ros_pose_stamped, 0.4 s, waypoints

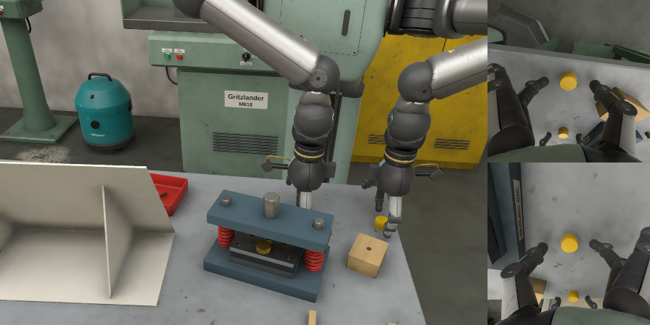R 452 60 27, 0 -1 -100, -96 -29 0, 67, tips 0 -43 145, 23 102 129, 0 41 147, -23 102 129. L 401 232 26, 0 -1 -100, 96 29 0, 65, tips 0 43 145, 23 -98 133, 0 -40 147, -23 -103 129. Base. Camera 1183 179 610, -80 -28 -53, -34 94 2
right_pose: {position: {x: 0.4523, y: 0.0598, z: 0.0266}, orientation: {x: 0.804, y: -0.594, z: 0.004, w: 0.004}}
right_gripper: {position: 0.0668}
right_thumb: {thumb_x: 0.0000, thumb_y: -0.0433, thumb_z: 0.1453}
right_index: {index_x: 0.0230, index_y: 0.1025, index_z: 0.1292}
right_middle: {middle_x: 0.0000, middle_y: 0.0412, middle_z: 0.1467}
right_ring: {ring_x: -0.0230, ring_y: 0.1024, ring_z: 0.1291}
left_pose: {position: {x: 0.4008, y: 0.2317, z: 0.0260}, orientation: {x: 0.596, y: 0.803, z: -0.004, w: 0.002}}
left_gripper: {position: 0.0655}
left_thumb: {thumb_x: 0.0000, thumb_y: 0.0432, thumb_z: 0.1450}
left_index: {index_x: 0.0230, index_y: -0.0979, index_z: 0.1333}
left_middle: {middle_x: 0.0000, middle_y: -0.0400, middle_z: 0.1469}
left_ring: {ring_x: -0.0230, ring_y: -0.1025, ring_z: 0.1293}
base: {forward: 0.0000, left: 0.0000, turn_left: 0.000}

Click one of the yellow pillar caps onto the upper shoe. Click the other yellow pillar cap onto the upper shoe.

right_pose: {position: {x: 0.4521, y: 0.0605, z: 0.0210}, orientation: {x: 0.804, y: -0.594, z: 0.004, w: 0.003}}
right_gripper: {position: 0.0602}
right_thumb: {thumb_x: 0.0000, thumb_y: -0.0393, thumb_z: 0.1453}
right_index: {index_x: 0.0230, index_y: 0.1024, index_z: 0.1283}
right_middle: {middle_x: 0.0000, middle_y: 0.0388, middle_z: 0.1466}
right_ring: {ring_x: -0.0230, ring_y: 0.1034, ring_z: 0.1291}
left_pose: {position: {x: 0.4010, y: 0.2312, z: 0.0203}, orientation: {x: 0.596, y: 0.803, z: -0.004, w: 0.003}}
left_gripper: {position: 0.0599}
left_thumb: {thumb_x: 0.0000, thumb_y: 0.0396, thumb_z: 0.1450}
left_index: {index_x: 0.0230, index_y: -0.1028, index_z: 0.1293}
left_middle: {middle_x: 0.0000, middle_y: -0.0383, middle_z: 0.1467}
left_ring: {ring_x: -0.0230, ring_y: -0.1019, ring_z: 0.1291}
base: {forward: -0.0001, left: -0.0001, turn_left: 0.000}
